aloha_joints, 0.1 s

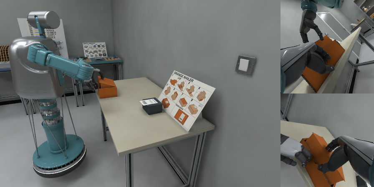R joints 76 25 -93 126 19 -81 80, 430 9 920, 19 9 -98, 90 40 20, 62, tips 15 8 124, 21 86 126, 4 85 125. L joints 8 41 -49 114 -21 -5 48, 392 48 819, 44 -50 -74, -49 56 -67, 24, tips 15 -27 125, 21 -66 125, 4 -66 126. Torso joints 299. Base. Camera 342 -1381 1366, 31 87 -40, 94 -33 1
[0.148, 0.714, -0.851, 1.987, -0.375, -0.083, 0.846, 0.25, 0.015, -0.027, 0.125, 0.021, -0.066, 0.125, 0.004, -0.066, 0.126, 1.330, 0.435, -1.622, 2.190, 0.340, -1.416, 1.400, 0.65, 0.015, 0.008, 0.124, 0.021, 0.086, 0.126, 0.004, 0.085, 0.125, 0.299, 0.000, 0.000, 0.000]

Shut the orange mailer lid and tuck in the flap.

[0.152, 0.716, -0.854, 1.990, -0.372, -0.086, 0.848, 0.26, 0.015, -0.027, 0.125, 0.021, -0.066, 0.126, 0.004, -0.068, 0.126, 1.368, 0.406, -1.594, 2.137, 0.514, -1.420, 1.358, 0.63, 0.015, 0.008, 0.124, 0.021, 0.083, 0.126, 0.004, 0.085, 0.125, 0.299, 0.000, 0.000, 0.000]
